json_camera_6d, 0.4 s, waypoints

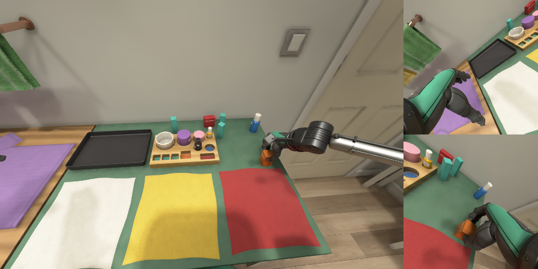R 257 75 566, -2 72 69, -2 -69 72, 31, tips 15 23 124, 23 69 125, 6 69 125, -10 40 59, -21 40 54. L -457 91 288, -2 72 69, 9 69 -72, 96, tips 15 12 123, 21 -106 124, 4 -106 125, -13 -107 122, -28 -104 102. Base. Head -5 36. Camera 1282, 1 -72 -70
{"right": {"position": [0.257, 0.075, 0.566], "rotation": [-1.000, -0.001, -0.026, -0.018, -0.693, 0.720], "gripper": 0.031, "thumb": [0.015, 0.023, 0.124], "index": [0.023, 0.069, 0.125], "middle": [0.006, 0.069, 0.125], "ring": [-0.010, 0.040, 0.059], "little": [-0.021, 0.040, 0.054]}, "left": {"position": [-0.457, 0.091, 0.288], "rotation": [0.996, -0.044, 0.076, 0.086, 0.692, -0.717], "gripper": 0.096, "thumb": [0.015, 0.012, 0.123], "index": [0.021, -0.106, 0.124], "middle": [0.004, -0.106, 0.125], "ring": [-0.013, -0.107, 0.122], "little": [-0.028, -0.104, 0.102]}, "base": [0.000, 0.000, 0.000], "head": [-0.087, 0.630]}

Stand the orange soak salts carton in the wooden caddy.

{"right": {"position": [0.258, 0.069, 0.561], "rotation": [-1.000, -0.001, -0.029, -0.020, -0.695, 0.718], "gripper": 0.016, "thumb": [0.016, 0.042, 0.119], "index": [0.022, 0.062, 0.123], "middle": [0.006, 0.060, 0.122], "ring": [-0.010, 0.041, 0.057], "little": [-0.021, 0.042, 0.051]}, "left": {"position": [-0.456, 0.091, 0.288], "rotation": [0.996, -0.052, 0.071, 0.087, 0.696, -0.713], "gripper": 0.096, "thumb": [0.015, 0.012, 0.123], "index": [0.021, -0.106, 0.124], "middle": [0.004, -0.106, 0.125], "ring": [-0.013, -0.107, 0.122], "little": [-0.028, -0.104, 0.102]}, "base": [0.000, 0.000, 0.000], "head": [-0.085, 0.614]}
